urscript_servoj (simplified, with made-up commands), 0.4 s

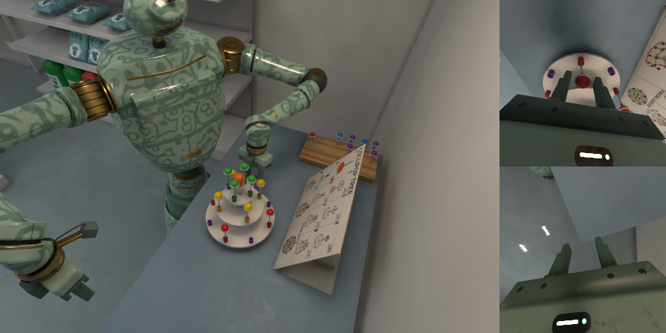R joints 125 58 -121 81 141 -107 119, 497 -428 304, 0 2 -100, 92 40 1, 45. L joints 82 45 -98 129 91 -88 39, 354 129 122, 12 -14 -98, 96 27 8, 42. Torso joints 398. Base. Camera 856 -257 892, -54 39 -74, 58 81 1
right: servoj([2.1887, 1.0164, -2.1153, 1.4102, 2.4636, -1.8685, 2.0715])
right: rq_move(150)
left: servoj([1.4271, 0.7826, -1.7138, 2.2576, 1.5931, -1.5376, 0.6771])
left: rq_move(159)
set_torso([0.398])
set_base([0.000, 0.000, 0.0000])

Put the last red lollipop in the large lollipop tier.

left: servoj([1.4755, 0.8028, -1.7008, 2.2943, 1.6563, -1.5623, 0.6873])
set_base([0.000, 0.000, -0.0002])
